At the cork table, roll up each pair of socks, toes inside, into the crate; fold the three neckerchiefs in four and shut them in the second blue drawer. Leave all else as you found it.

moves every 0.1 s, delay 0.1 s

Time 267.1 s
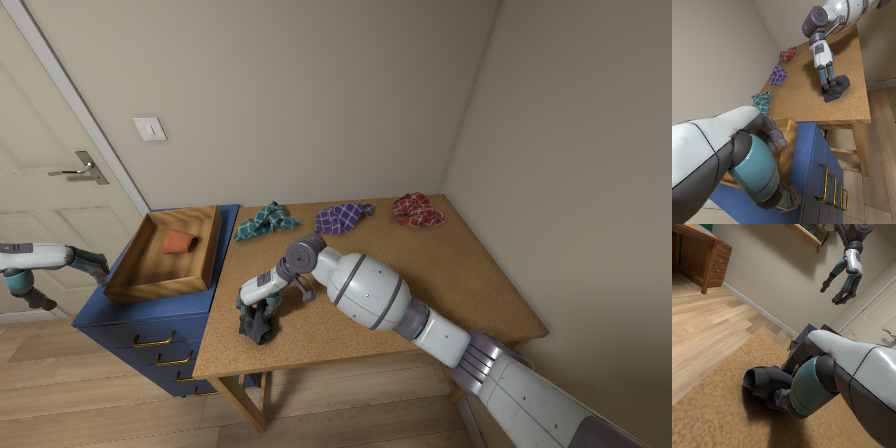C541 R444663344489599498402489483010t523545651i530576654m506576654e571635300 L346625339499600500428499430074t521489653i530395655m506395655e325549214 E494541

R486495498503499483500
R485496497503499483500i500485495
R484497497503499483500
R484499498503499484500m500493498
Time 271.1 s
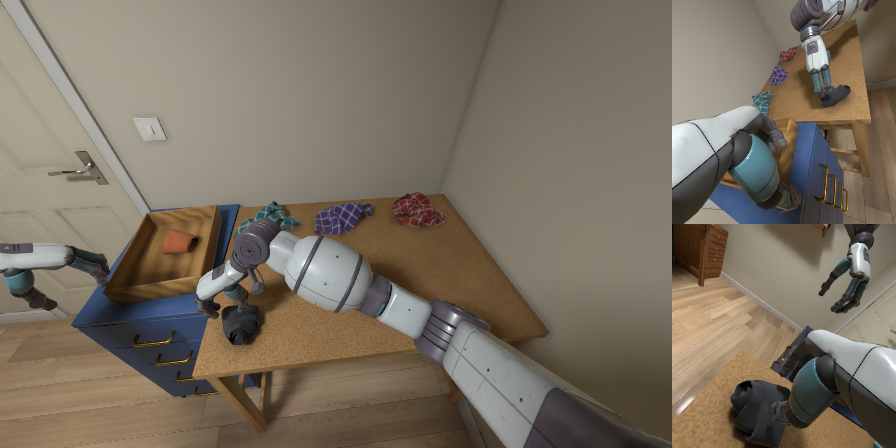C541 R425651341496600500401496486047t522524653i530591655m506591655e555627312 L346625339499600500428499430074t521489653i530395655m506395655e325549214 E494541

Rt500492500i500509500m500509500
R500500500499500500500
hold
hold
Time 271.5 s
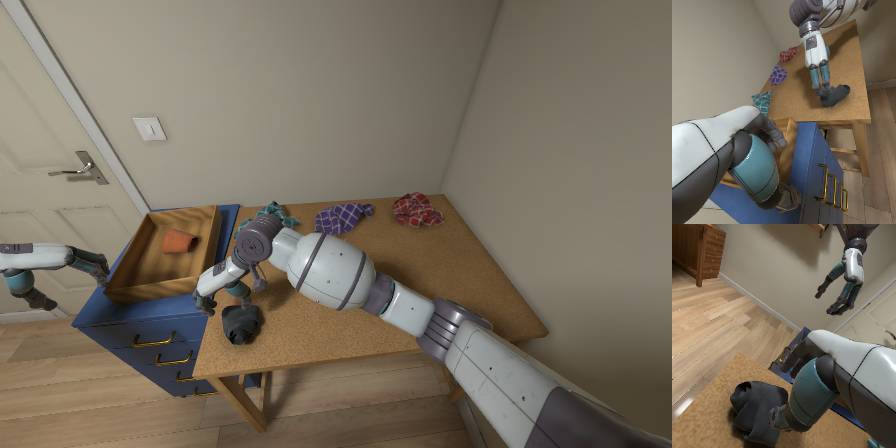C541 R426649342495600500401495487066t521515653i530602655m506602655e556626312 L346626339499600500428499430074t521489653i530395655m506395655e325549214 E494541

hold
hold
hold
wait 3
R511495503500504500500m500499500 L505500500500501500500t500501500i500499500m500499500
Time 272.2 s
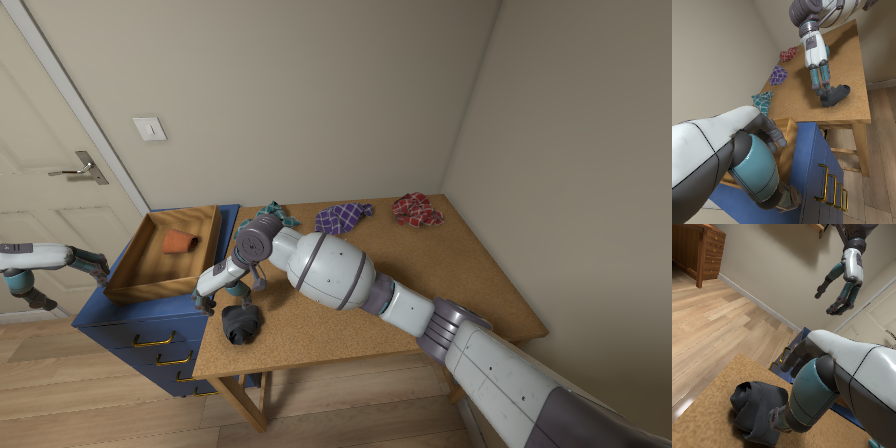C541 R426649341495600499401495487068t521514653i530602655m506603655e556626312 L346626339499600500428499430074t521489653i530395655m506395655e325549214 E494541

R523490508500508499500t500501500i500499500 L510501500500503500500
R537486512500512499500 L517501500500505500500t500503500i500497500m500497500
R544483515500514499500m500499500 L521501500500505500500t500501500i500498500m500499500
R546483515500515498500t500503500 L524502500500506500500t500504500i500496500m500496500
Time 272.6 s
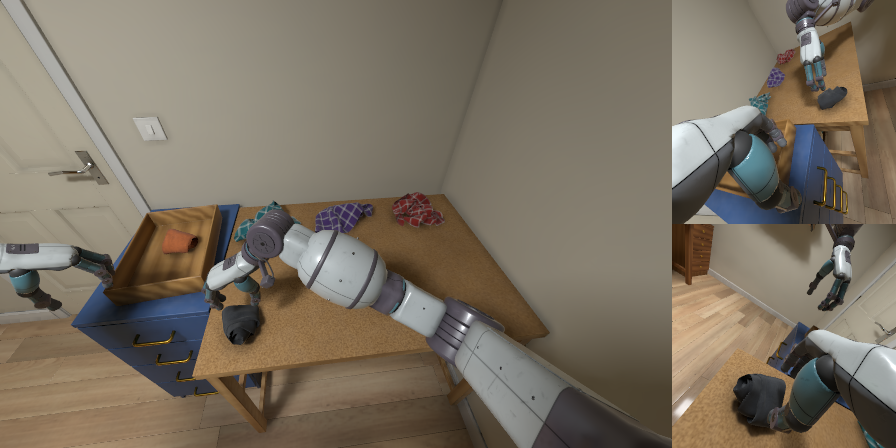C541 R434646344496600500400496496067t521515653i530602655m506602655e563626312 L350626339499600500426499433076t521490653i530394655m506394655e325551214 E494541

R544483516500515498500t500506500i500497500m500498500 L526502500500506499500t500502500i500498500m500498500
R542486516499515498500t499500500i500500499m500499500 L526503500500506499500t500505500i500495500m500495500
R541487517499515498500t500503500i500497500m500498500 L528504501500506499500t500502500i500499500m500498500
R540489517500515498500t500498500i500499500 L530504501500506500500t500505500i500496500m500496500
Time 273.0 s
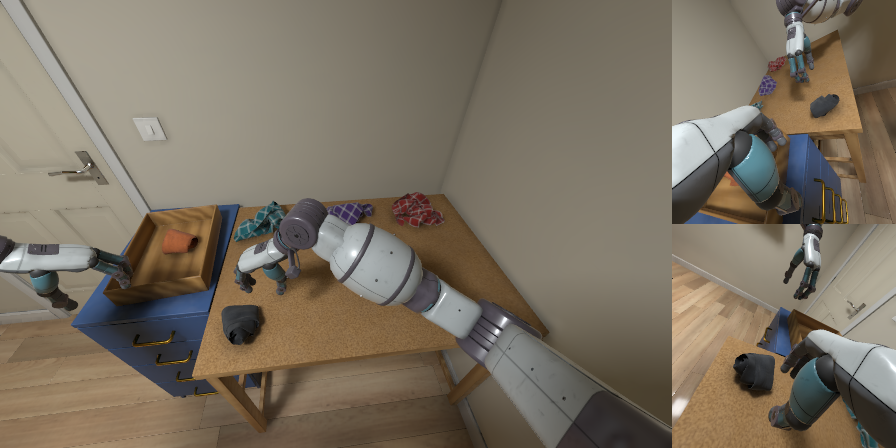C541 R452639350498600500402498518061t521518653i530600655m506600655e578625309 L360627339500600500421500439083t521494653i530390655m506390655e326557216 E494541

R539492517500514498500 L532505501500506500500t500502500i500498500m500498500
R538495517500514499500t500499500 L533505500500507500500t500505500i500495500m500495500
R537496517500514499500i500499500 L535507500500508500500t500502500i500498500m500498500
R535497517500513499500m500499500 L536507501500509500500t500504500i500496500m500496500
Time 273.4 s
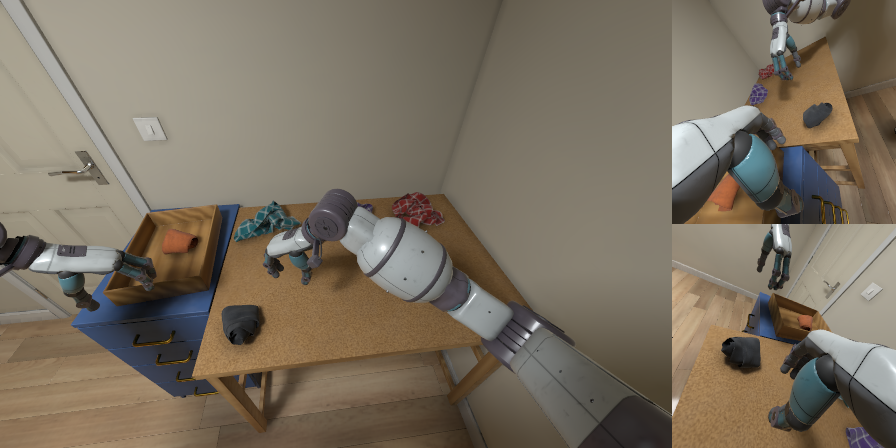C541 R469635357500600500407499537062t521517653i530599655m506599655e590623306 L373629339500600500415500447091t521498653i530386655m505386655e327566219 E494541

R534497518500513499500 L538509501499509499500
R534498518500513500500t500504500i500498500m500498500 L541512502499509499500t500504500i500496500m500496500
R533498519500513500500t500502500i500499500 L543513502500509500500t500502500e510527519
R532497519500513500500t500503500i500497500 L546514502500508500500t500503500i499497500m500496500
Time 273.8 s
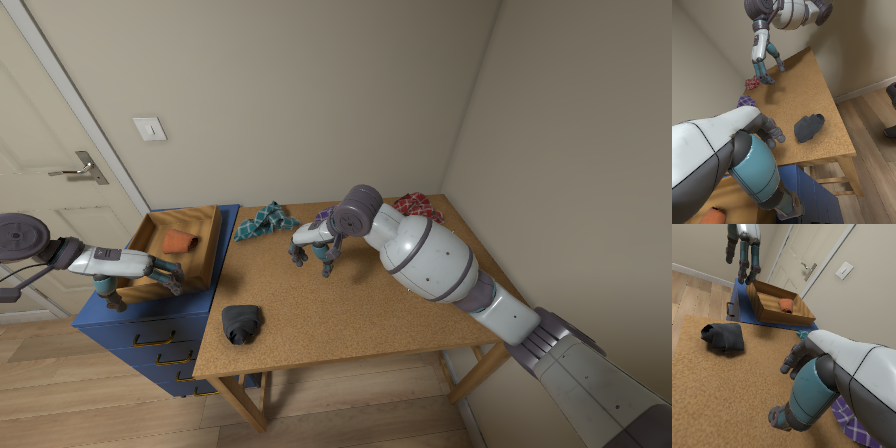C541 R483634364500600500416500554060t521518653i530598655m506598655e599622302 L388632339500600500409500458099t521502653i530382655m505383655e331578225 E494541

R531498519500513499500t500499500i500499500 L547514501500508500500
R529500518500513499500t500499500 L549518501500509499500t501503500i500497500m500496500
R528499519501513500500t500500499m500499500 L550518502500509500500m500498500
R527498520501514500500t500501500 L552519502500509500500t500503500i500497500m500497500
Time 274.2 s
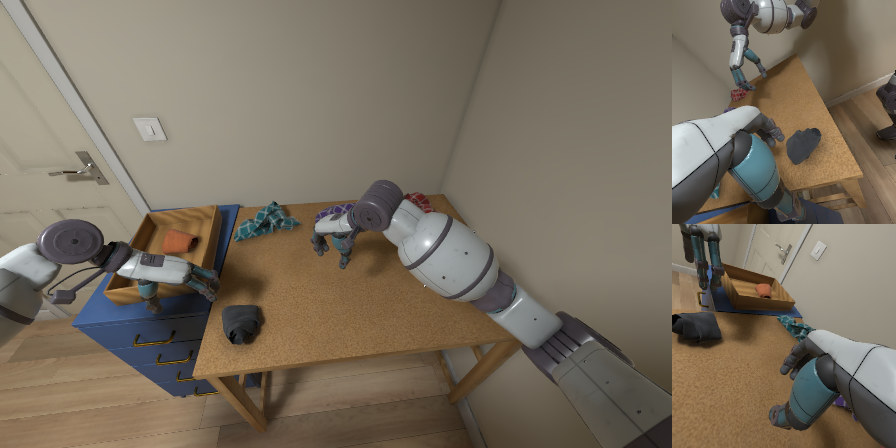C541 R496634372500600499427501569057t521519653i530596655m506597655e605621299 L407638340500600500405500469106t521505653i530379655m505379655e336590234 E494541

R526499519500513500500 L552518503500508500500t500502500
R521499516500510500500 L543515502500507499500t500503500i500498500m501498500
R514501511500507499500 L531511501500505499500
R506500506501504499500 L516506500t500501500
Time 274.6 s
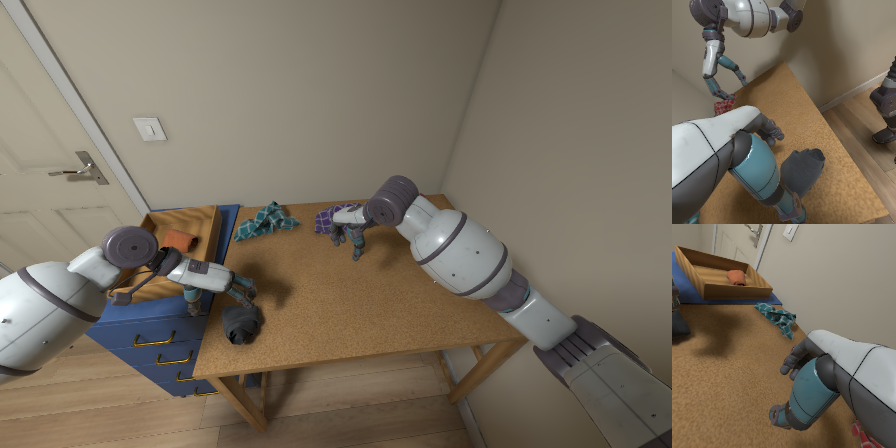C541 R506633380499600499440500580056t521520653i530596655m506596655e609620297 L427646341500600500402500480113t521508653i530375655m505376655e344602244 E494541

R501500501 L505503500500501500500m500499500
L499500500
hold
hold
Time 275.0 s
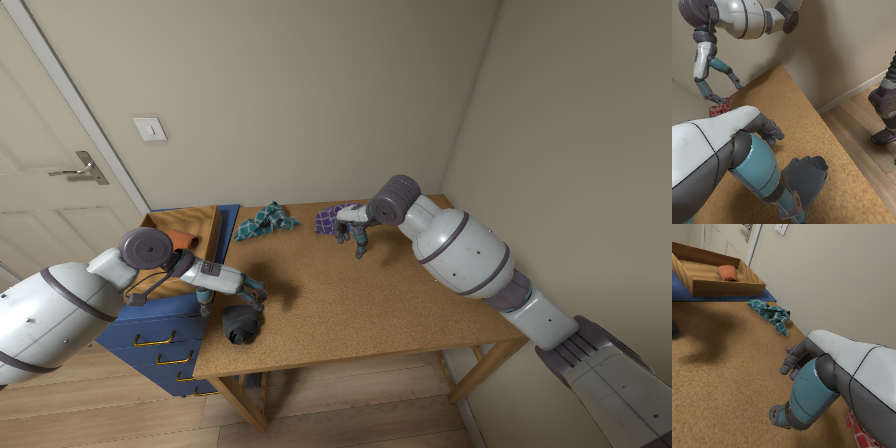C541 R508633381500600500443500582056t521520653i530596655m506596655e609620297 L432647341500600500402500483114t521510653i530375655m506375655e347605246 E494541

L499505501
L498511502t500501500i500499500m500499500
L497517503500500499500
L497520504t500501500i500499500m500498500
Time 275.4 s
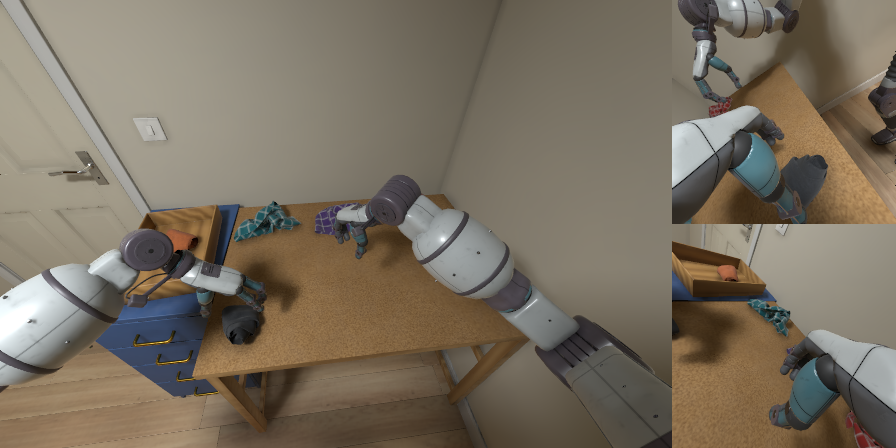C541 R508633381500600500443500582056t521520653i530596655m506596655e609620297 L431649341500600500402500483115t521510653i530374655m506375655e347605245 E494541

L498522503501500499500
L499522502
L499522501t500501500i500499500
L500522500
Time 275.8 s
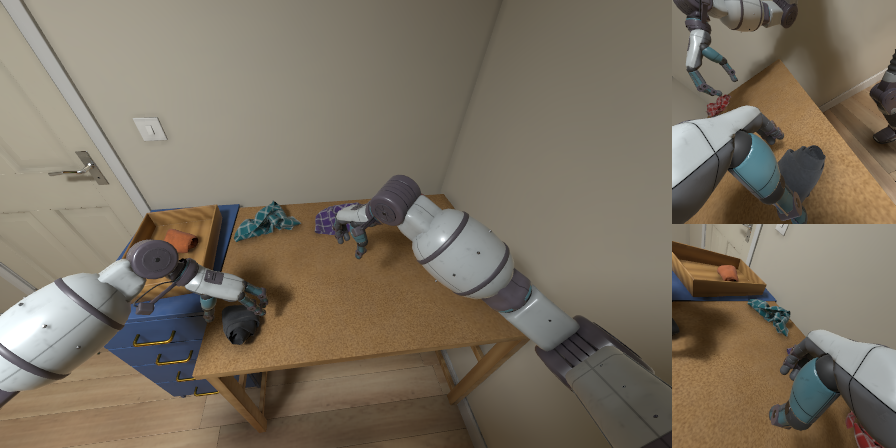C541 R508633381500600500443500582056t521520653i530596655m506596655e609620297 L430658343502600500402502483117t521510653i530374655m506373655e348608244 E494541

L500523500
L500522499
L500517500
L500512500
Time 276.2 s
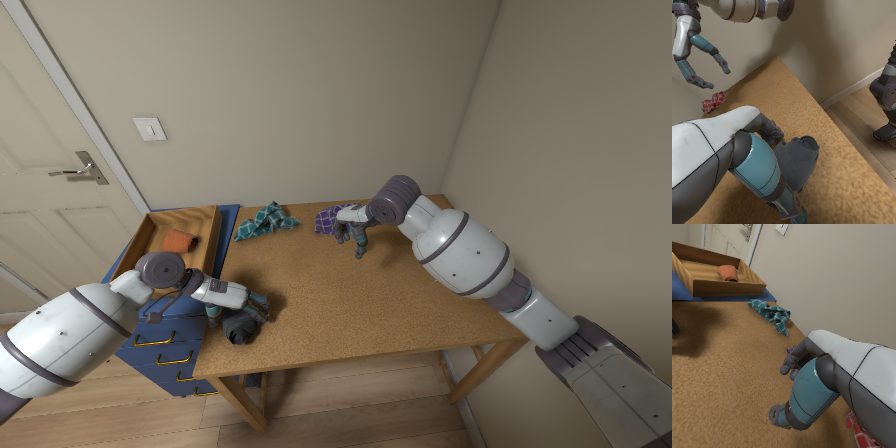C541 R508633381500600500443500582056t521520653i530596655m506596655e609620297 L430667343502600500402502483118t521511653i530373654m506373655e350612243 E494541

L500506500
hold
hold
hold
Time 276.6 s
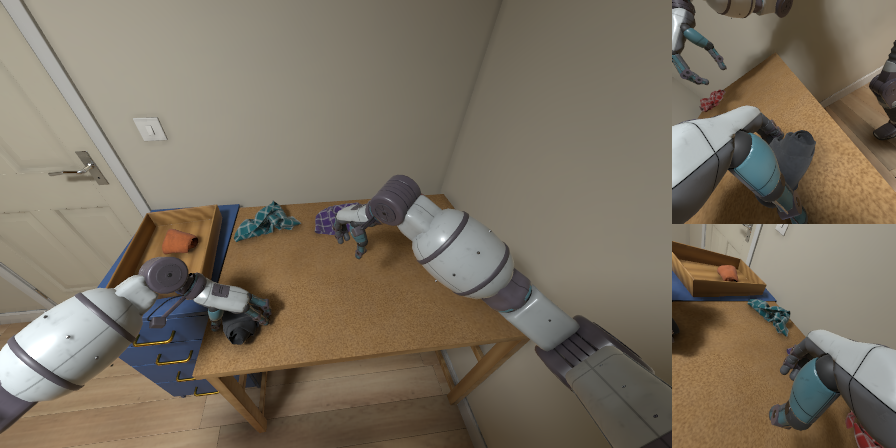C541 R508633381500600500443500582056t521520653i530596655m506596655e609620297 L430670343502600501402502483118t521511653i530373654m506373655e351613243 E494541

Lt500496501i500503500m500503500
Li500505500m500504500
Lt500498501i500502500m500499500
Lt500494501i500502501m500501500
Lt500501500i500501500m500501500
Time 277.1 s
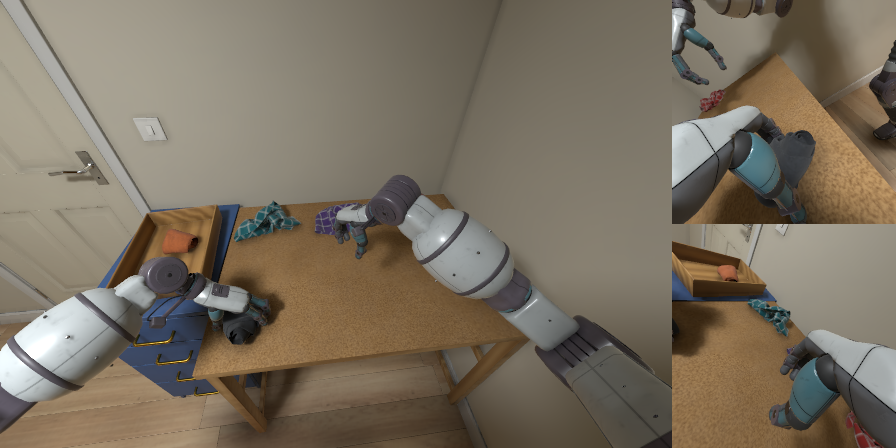C541 R508633381500600500443500582056t521520653i530596655m506596655e609620297 L430670343501600501402502482111t521508654i530377655m506375655e351613243 E494541

Lm499500500
Lt500496501i500505500m500502500
Lt500487502i500508501m500504500
Lt500485502i500509501m500505500
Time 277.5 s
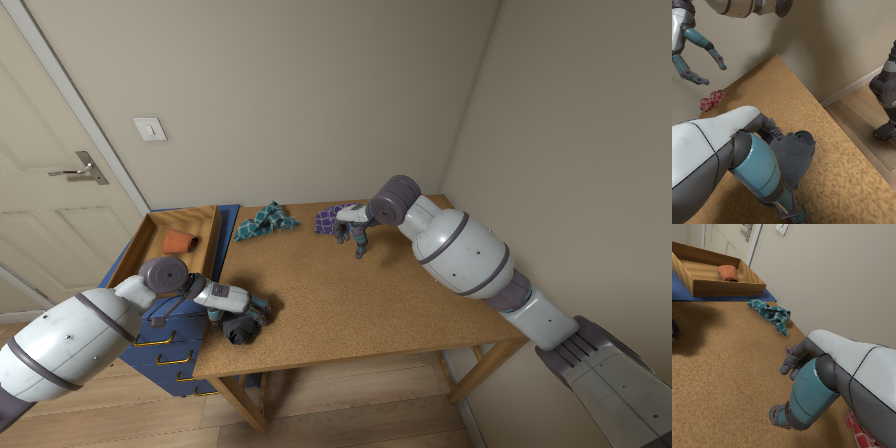C541 R508633381500600500443500582056t521520653i530596655m506596655e609620297 L430670343501600501402502482110t521507654i530379655m506375655e351613243 E494541

Lt500506499i500495500m500500499
Lt500509498i500496499m500500499
Lt500505499i500499499m500501500
Lt500491501i500509500m500505501
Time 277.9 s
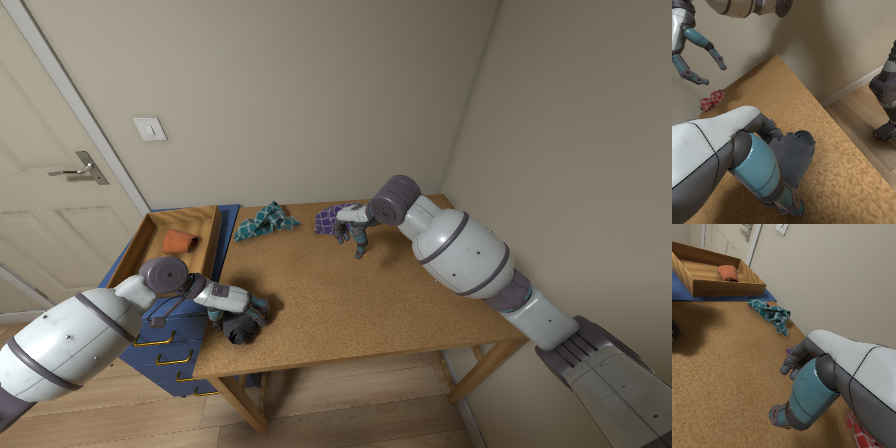C541 R508633381500600500443500582056t521520653i530596655m506596655e609620297 L430670343501600501402502482103t521503654i530380656m506378654e351613243 E494541

Lt501481502i500513501m500508501
Lt500503499i500497500m500502500
Lt500508499i500497500
Lt500502499i500502499m500502499
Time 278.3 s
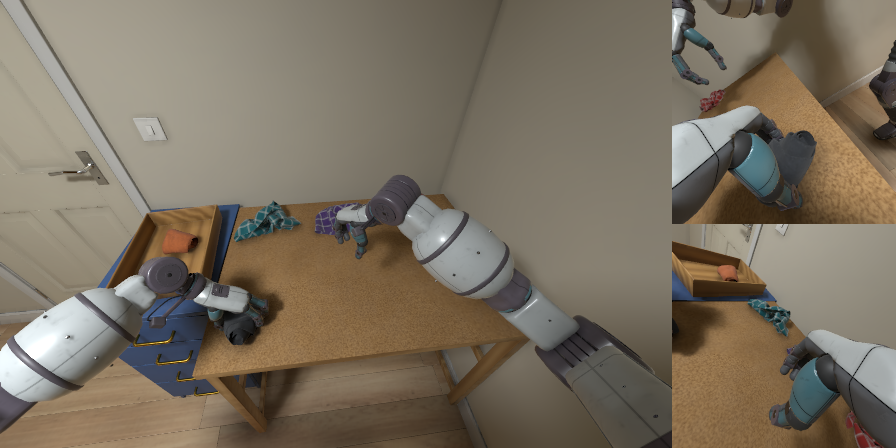C541 R508633381500600500443500582056t521520653i530596655m506596655e609620297 L430670343501600501402502482084t522492656i530391656m506385655e351613243 E494541

Lt500489501i500511500m500506500
Lt501479501i500514500m500508500
Lt500508498i500495499m500501500
Lt500510498
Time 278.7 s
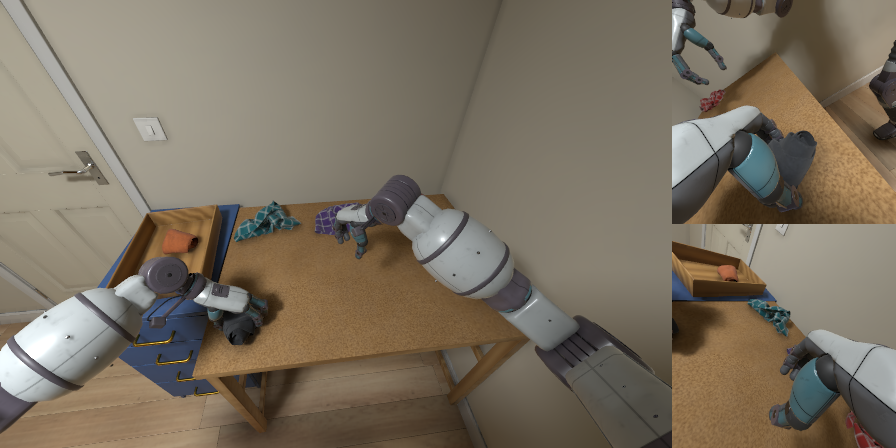C541 R508633381500600500443500582056t521520653i530596655m506596655e609620297 L430670343501600501402502482077t522490655i530395655m506388654e351613243 E494541

Li500500499m500501500
Lt500493500i500512500m500506500
Lt501480501i500520500m500509500
Lt500501499i500496500m500501500
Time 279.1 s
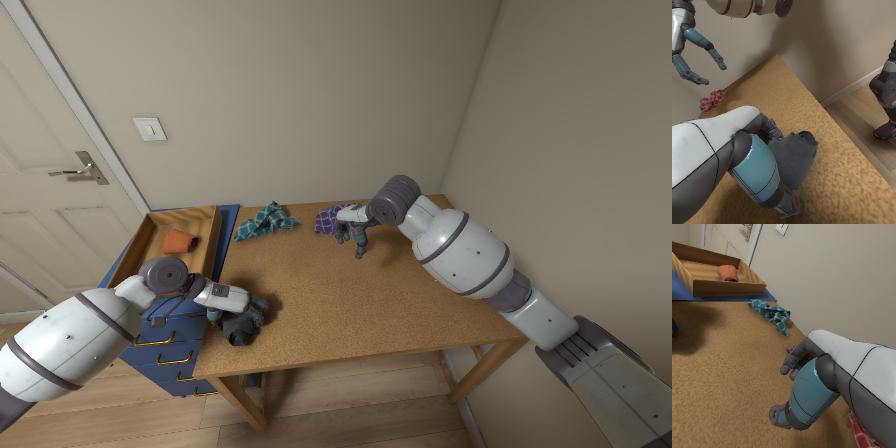C541 R508633381500600500443500582056t521520653i530596655m506596655e609620297 L430670343501600501402502482085t522498654i530395654m506390654e351613243 E494541

Lt500504499
Lt499505499i500501500m500501500
Lt500491500i500515499m500505500
Lt500487500i500518499m500507500
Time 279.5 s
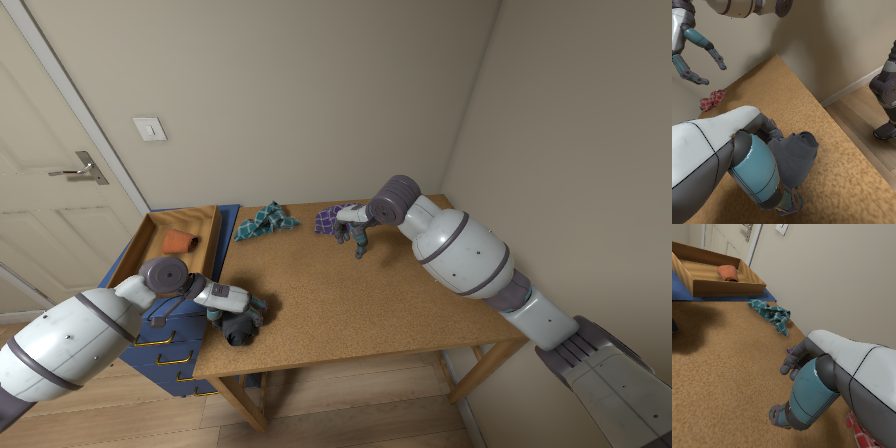C541 R508633381500600500443500582056t521520653i530596655m506596655e609620297 L430670343501600501402502482081t522494653i530394655m506392654e351613243 E494541

L500499500t500488500i500511499
L500493500t501481498i500514498m500509499
L500486501t501477496i500517497m500511498
L500478502500500501500t501478496i500517497m500512498
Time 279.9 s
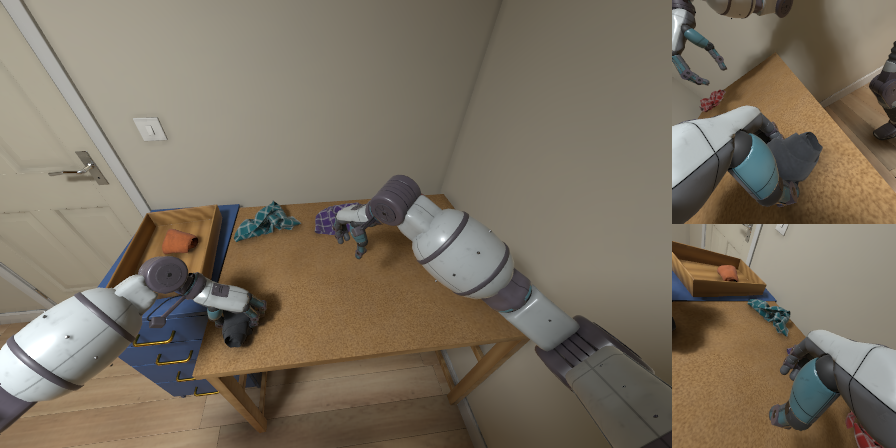C541 R508633381500600500443500582056t521520653i530596655m506596655e609620297 L430669343501600501402502482053t522479653i530413654m506400654e351612243 E494541

L500474502t501483496i500514497m500512499
L500473504t501488497i500511498m500510499
L499475504499500501500t501489498i499510498m500509500
L498477505t501489498i499511498m500507500
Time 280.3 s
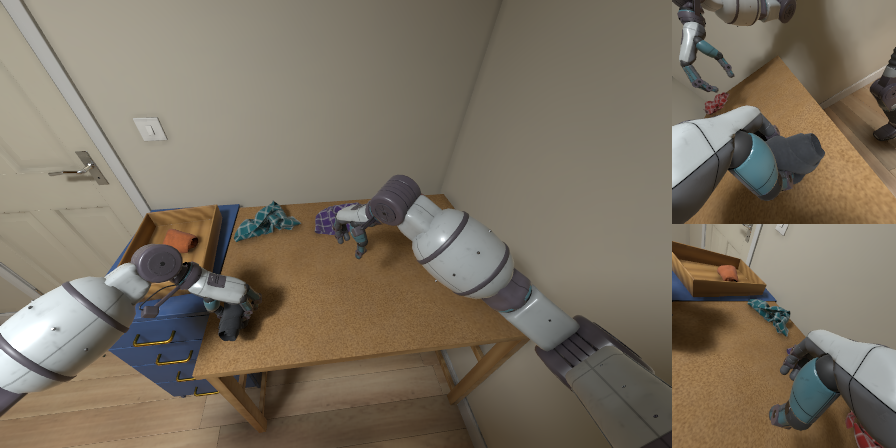C541 R508633381500600500443500582056t521520653i530596655m506596655e609620297 L430659344500600501402501483018t522460650i530428651m506415652e349609245 E494541

L496477507500499500500t501488497i499512497m500506500
L493478509t501486496i500514496m500506499
L489479511500498500500t502484495i500515495m500506499
L486480513t502485496i500514496
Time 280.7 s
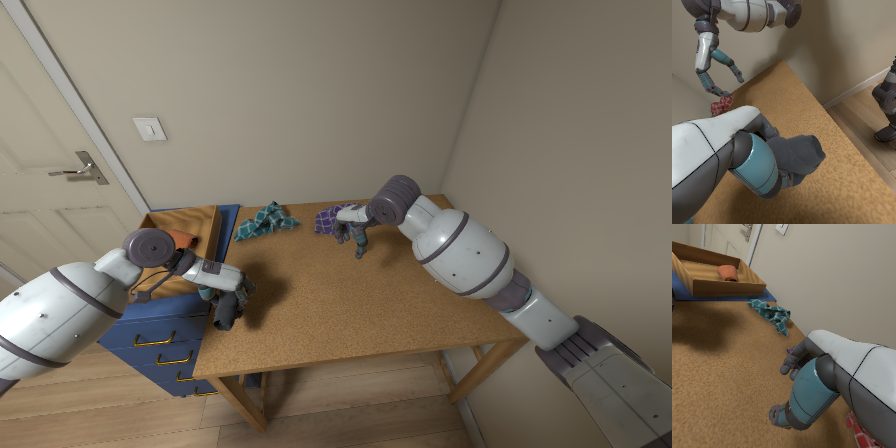C541 R508633381500600500443500582056t521520653i530596655m506596655e609620297 L429650346500600501402500482012t522459651i529430653m506423652e348606247 E494541

L485482515499498500500t501486496
L482482517t501488497i500513497m500501501
L482484517500499500500t501491498i500511497
L483487515t501494499i499509498m500500501
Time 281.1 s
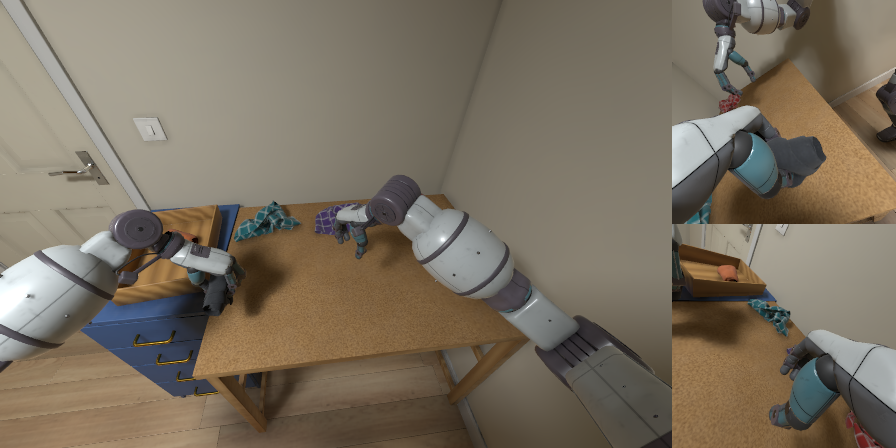C541 R508633381500600500443500582056t521520653i530596655m506596655e609620297 L422642352500600500402500479010t522460651i530431654m506427652e347603251 E494541

L488492510500499501500t500495500i499508498m500500501
L494495506t500497500i499506499m500499501
Lt500497500
L500500500i500505499
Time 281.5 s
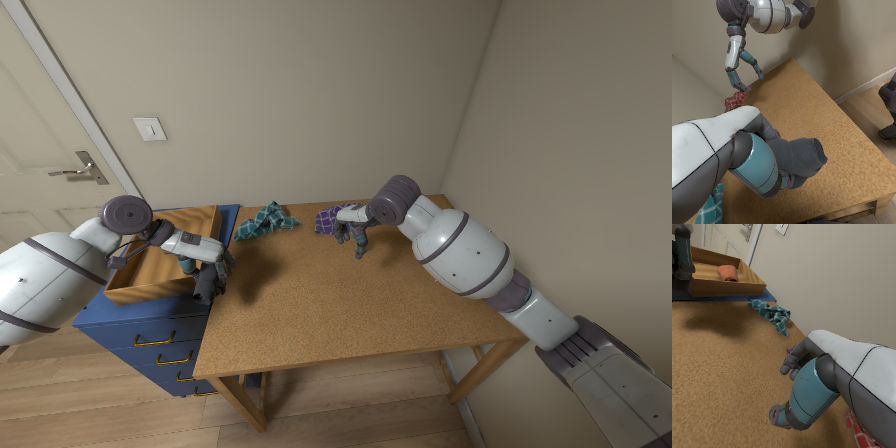C541 R508633381500600500443500582056t521520653i530596655m506596655e609620297 L417638357500600500402500478013t521463653i530432655m506426654e347602254 E494541

Lt500497500
hold
Lt501497500
hold
Li500504499
Lm500501501
Lt500496499
hold
Li500505499
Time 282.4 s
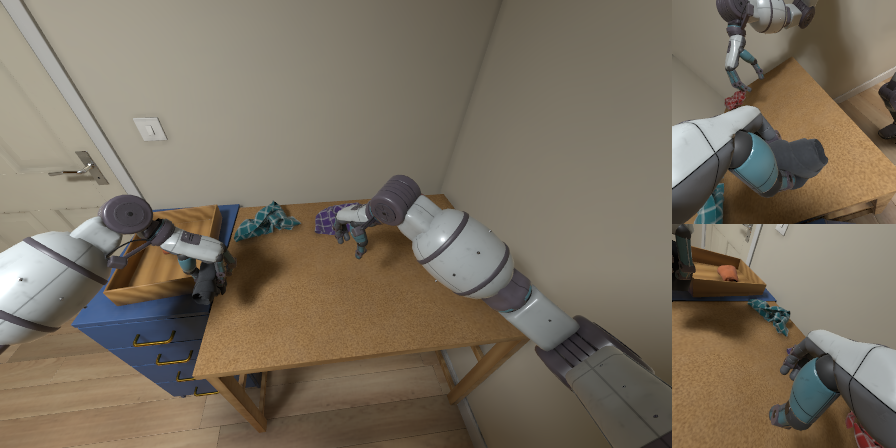C541 R508633381500600500443500582056t521520653i530596655m506596655e609620297 L417638357499600500402500478015t521465654i530432656m506426655e347602254 E494541

hold
hold
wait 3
L499500501
L493499505500499499500
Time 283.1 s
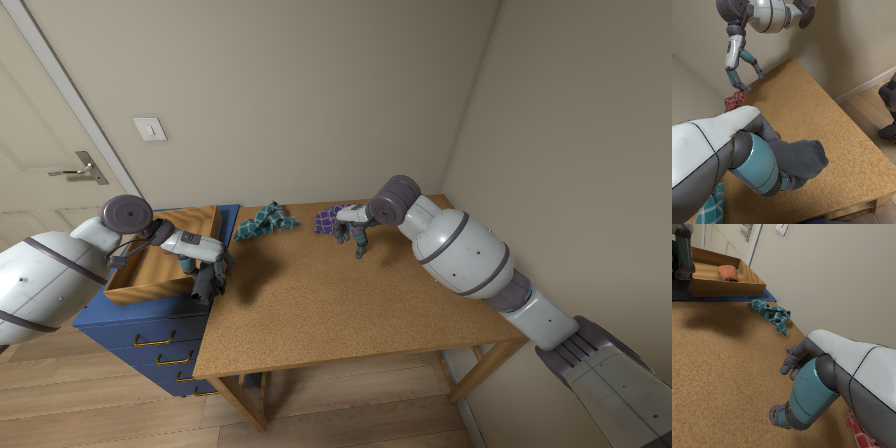C541 R508633381500600500443500582056t521520653i530596655m506596655e609620297 L417638357500600500402500478015t521465654i531433656m506427655e347602254 E494541

L487498511
L479497517500498500500i499501499
L475497520i499492501m500498500
L472497521500498500500i499492499m500497500
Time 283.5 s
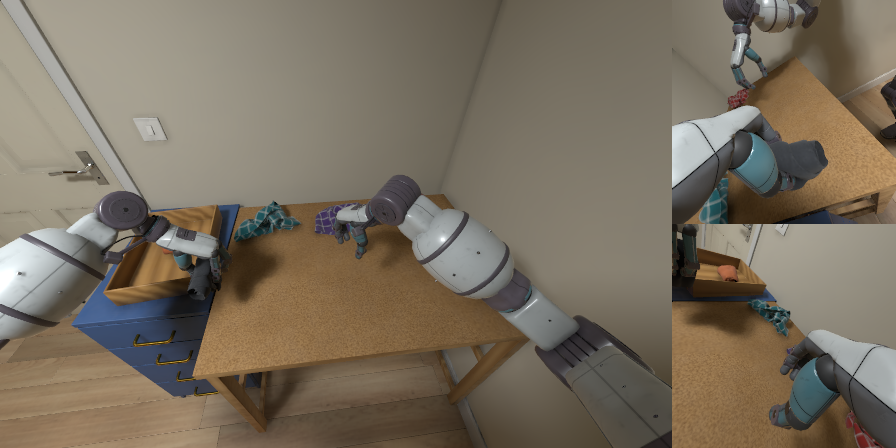C541 R508633381500600500443500582056t521520653i530596655m506596655e609620297 L413638361500600500403500477015t521465654i530432656m506427655e348601255 E494541

L472498521500498500500t501493500i500492500m500499500
L471498520501497501500t501495500i500495498m500499500
L471497519501497501500i500498498
L471498517i500500497
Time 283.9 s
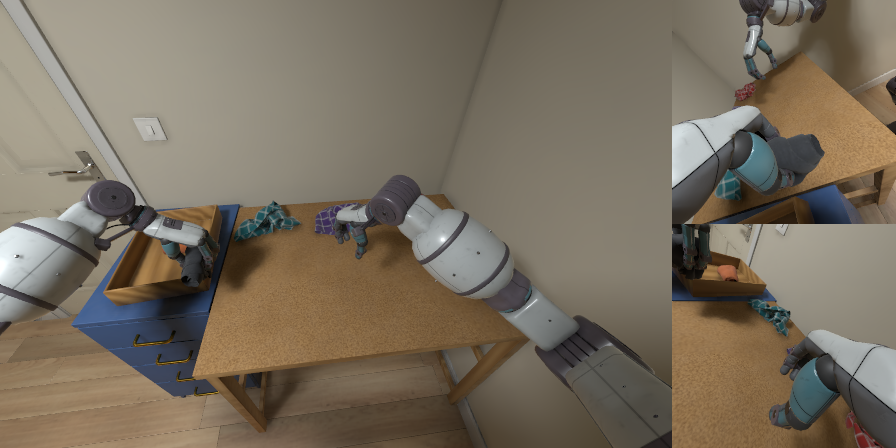C541 R508633381500600500443500582056t521520653i530596655m506596655e609620297 L401637369501600500404501474017t521460654i530422656m506424655e348600259 E494541

L471498517500498500500t500498499i500502498
L471500517
L471499516500498501500i500502500
L471500515500498501500t500497499i500497500m500502499
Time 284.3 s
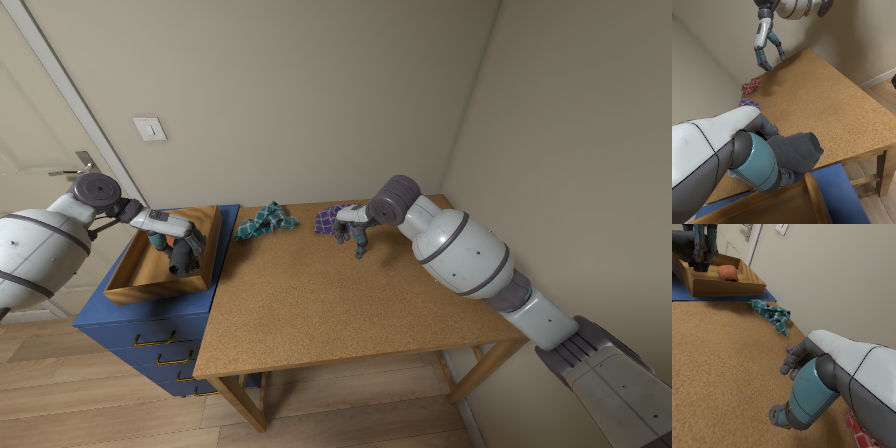C541 R508633381500600500443500582056t521520653i530596655m506596655e609620297 L389636376501600500404501471016t522459653i530422653m506424655e349598264 E494541

L470499514500497501500t500494499i500499500m500503499
L469500513t501491498i500502500
L468501512501498500500t501491498i500505500m500503499e500491509
L465504512501498500500i500504499
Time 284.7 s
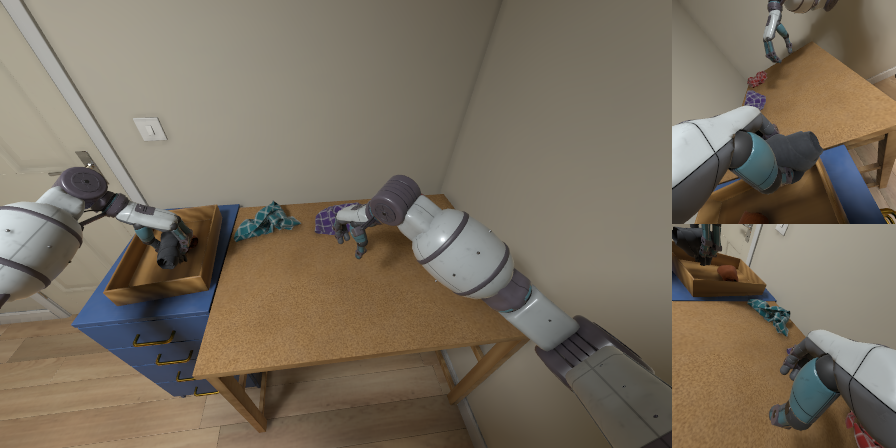C541 R508633381500600500443500582056t521520653i530596655m506596655e609620297 L377636382501600500405500468012t522456652i530420654m506426654e351596268 E494541

L461506512500498501500t500495499i500503499
L460509512500498501500t500497500i500501500
L462511511500498501500t500499500m500501500
L468513508500498501500i500501500
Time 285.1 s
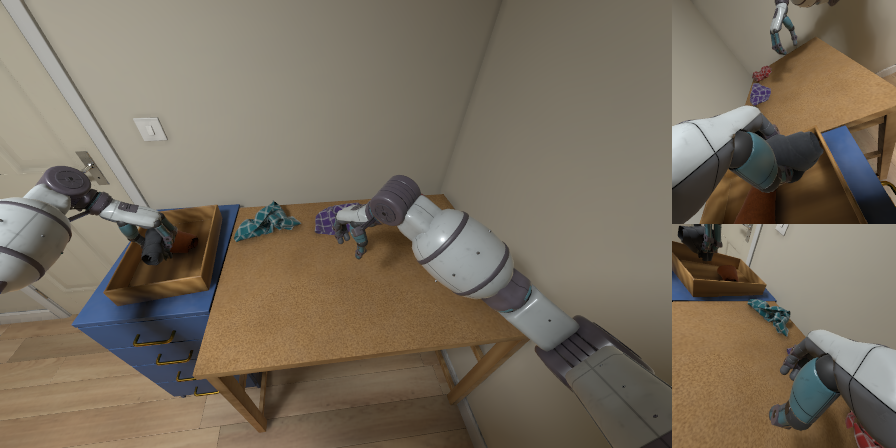C541 R508633381500600500443500582056t521520653i530596655m506596655e609620297 L362638388501600500406501466010t522454652i530421654m506426654e352593274 E494541

L475514507500498501500t500499500i500501500
L484517504t500499500
L492519503t500500499
L498527501t500499500i500501500
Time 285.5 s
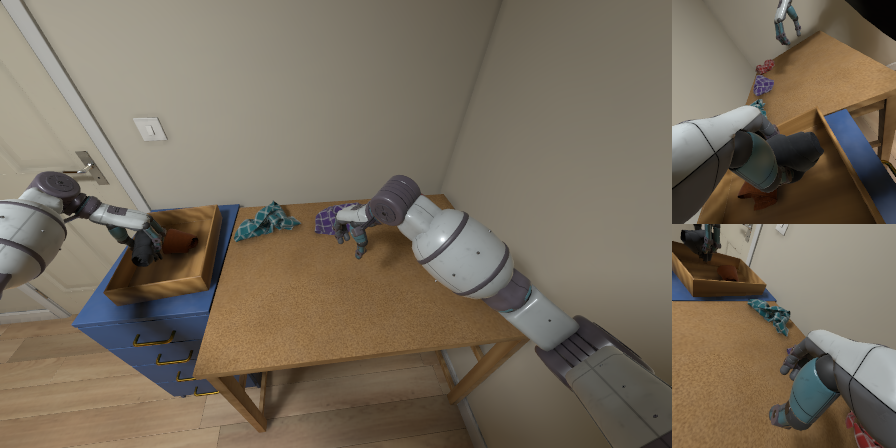C541 R508633381500600500443500582056t521520653i530596655m506596655e609620297 L351644391501600500407501463012t521456653i530420655m506426654e355591279 E494541

L500531501
L500529500t500499500
L500521500t500499500
L500511500
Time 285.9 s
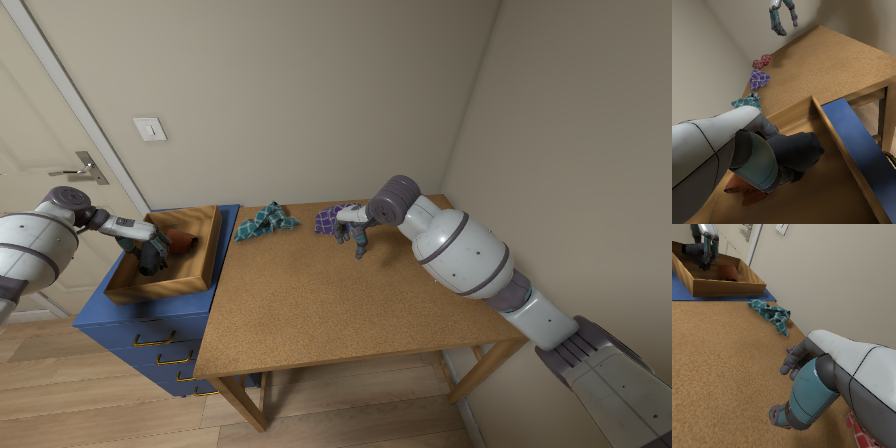C541 R508634381500600500443500582056t521520653i530596655m506596655e609620297 L351656391501600500407501463013t521457653i530420655m506426654e358595281 E494541

hold
L500500500
hold
hold
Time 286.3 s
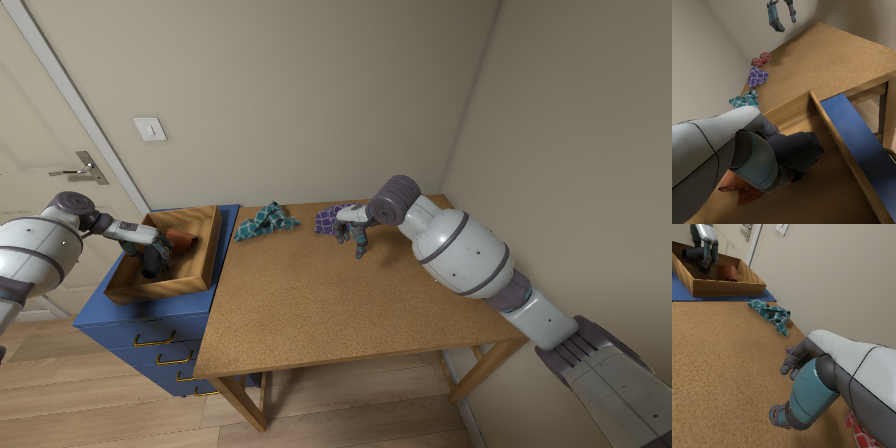C541 R508633381500600500443500582056t521520653i530596655m506596655e609620297 L351659391501600500407501463014t521457654i530420655m506426654e359596281 E494541

hold
L500500500
L501502500
L503504501
L504505501
L504505501
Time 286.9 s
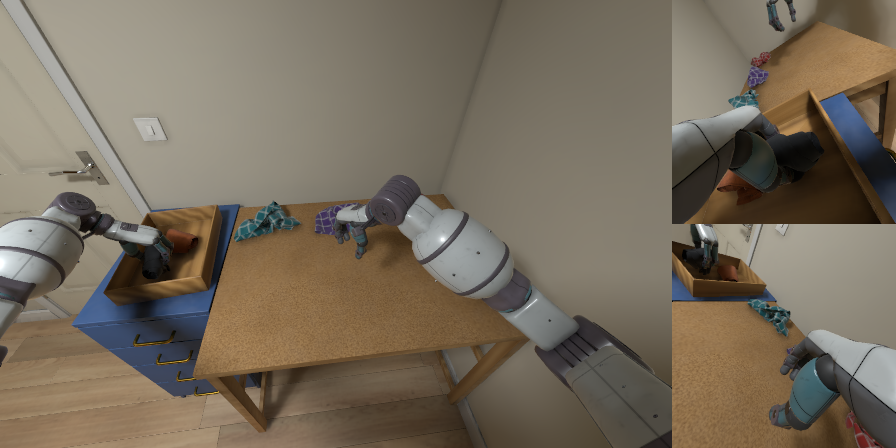C541 R508633381500600500443500582056t521520653i530596655m506596655e609620297 L351660391501600500407501463014t521457654i530420655m506426654e359596281 E494541

L503505501
L503505502
L504505502
L504505501
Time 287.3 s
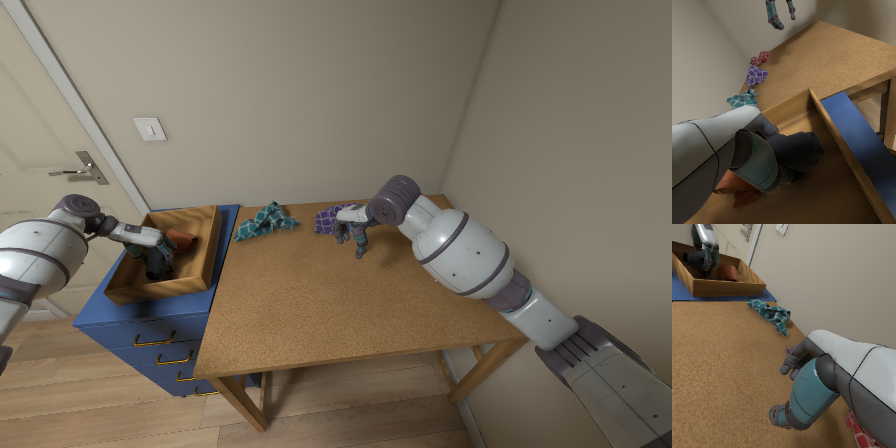C541 R508633381500600500443500582056t521520653i530596655m506596655e609620297 L353662392501600500407501463014t521457654i530420655m506426654e360597282 E494541

L504505501500500501500
L503505501
L503505501
L503505501
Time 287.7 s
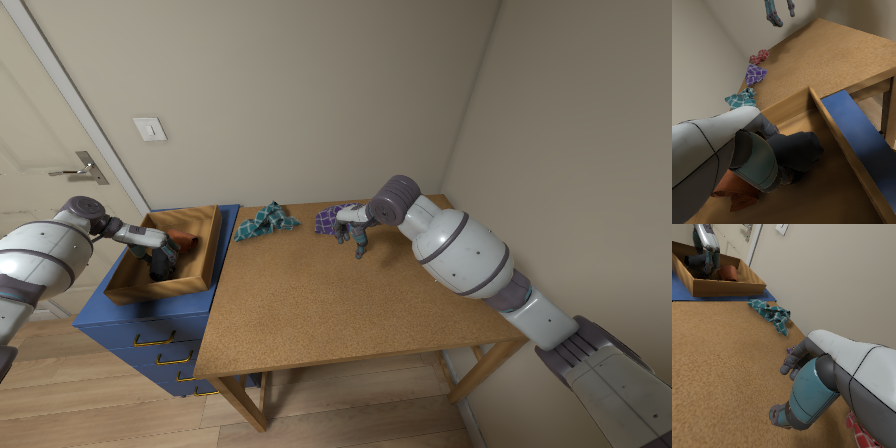C541 R508633381500600500443500582056t521520653i530596655m506596655e609620297 L354664392500600500407500463014t521457654i530420655m506426654e361598282 E494541

L503505501
L503505501
L503505501
L503505502
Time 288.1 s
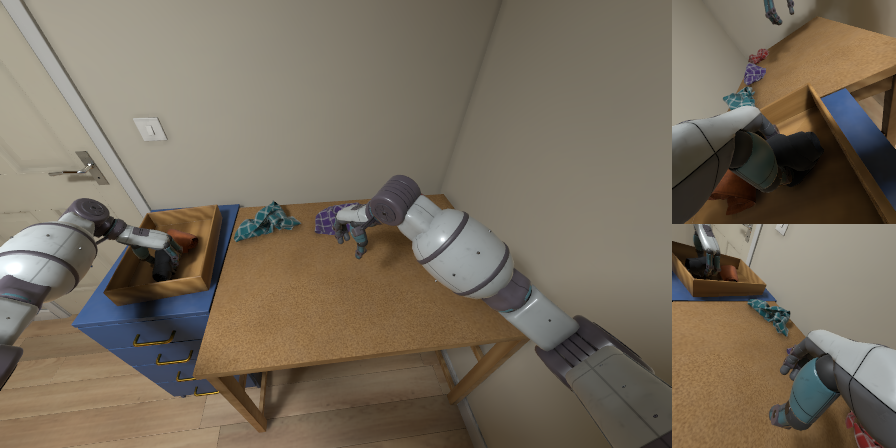C541 R508633381500600500443500582056t521520653i530596655m506596655e609620297 L355666393500600500407500463014t521457654i530420655m506426654e361599282 E494541

L503505502
L503504501
hold
hold
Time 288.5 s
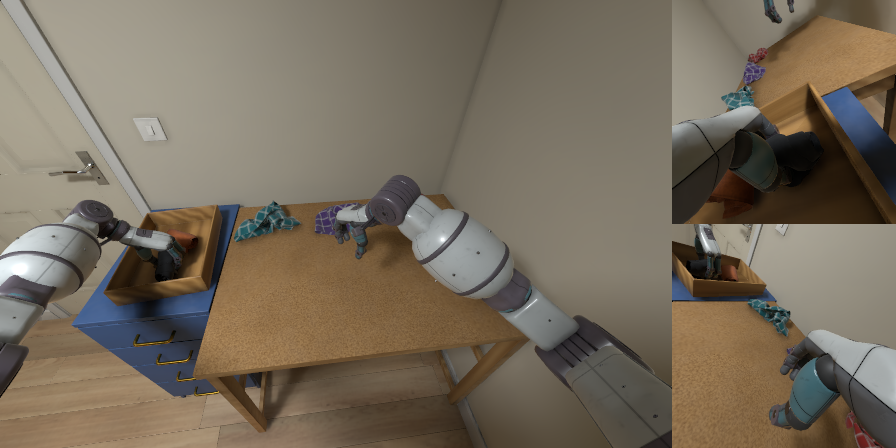C541 R508633381500600500443500582056t521520653i530596655m506596655e609620297 L357667393500600500407500463014t521457654i530420655m506426654e362599283 E494541

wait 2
Lt500499500i500501500
Lt500502500i500500499m500498500
Lt500506500i500500499m500495500
Lt500507500i500499500m500494500
Lm500495500
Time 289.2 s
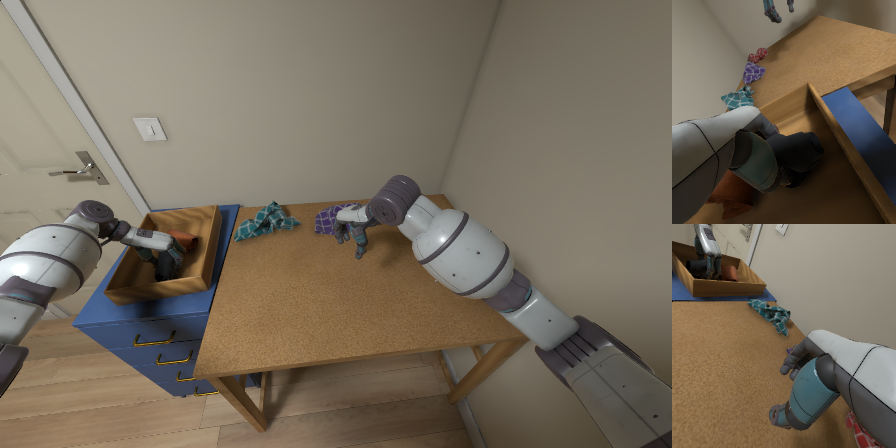C541 R508634381500600500443500582056t521520653i530596655m506596655e609620297 L357668393500600500407500463017t521459654i530420654m506424654e362599283 E494541

Lt501504499
Lt501504499m500498500
Lt501507499i500496500m500495500
L499499500t501507500
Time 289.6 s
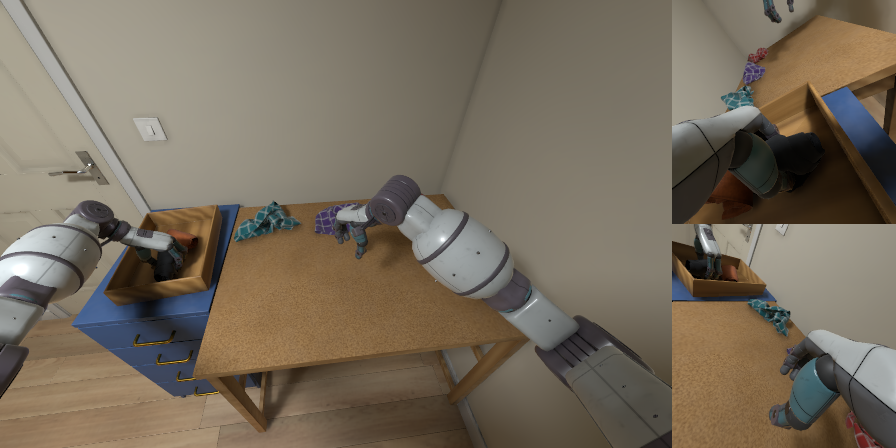C541 R508633381500600500443500582056t521520653i530596655m506596655e609620297 L357668393500600500407500463026t521465653i530419655m506419654e362599283 E494541

Lt500504500i500497500
Li500498500m500498500
Lt499503500i500495500m500495500
hold
